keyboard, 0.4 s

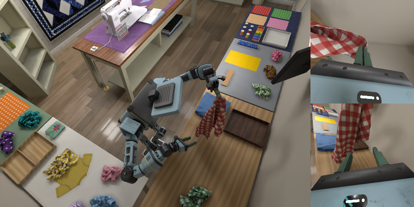R 169 1193 485, 91 19 38, 42 -53 -74, 61. L 334 914 657, 19 9 -98, -15 -98 -12, 2. Base. Camera 1576, -6 82 56, 100 8 0

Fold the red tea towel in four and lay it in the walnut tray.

R> a2 f80 s2 i14 q2 j6 L> a11 r20 s21 q2 j2 x1
